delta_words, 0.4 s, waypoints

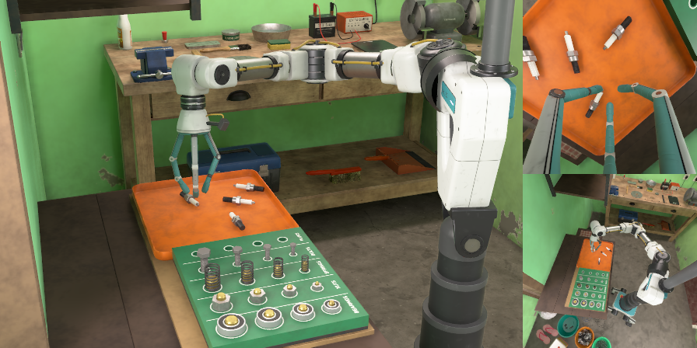R -165 752 1560, 0 99 -17, -81 -10 -57, 35, tips 0 -24 200, 21 12 200, -21 12 200. Base. Camera 825, 0 41 91, 100 1 0

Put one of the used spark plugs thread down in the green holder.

R left 15 down 12 away 23 tipaway 10 ccw 1i500500500m500500500 B500500500
